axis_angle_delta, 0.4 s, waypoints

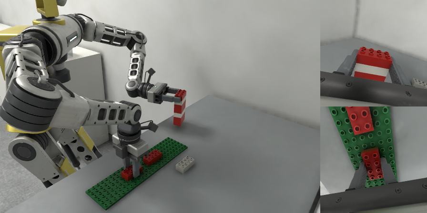R 330 -277 23, 1 0 -100, 75 -66 1, 31. L 502 26 144, 94 -35 0, -35 -94 0, 63. Base. Camera 410 -898 570, 1 89 -46, 100 -1 1

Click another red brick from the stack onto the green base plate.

right position: 0.0 0.0 -0.1; gripper: 5.0
left position: 0.0 0.0 0.1; gripper: 5.3
base: 0.0 0.0 0.0
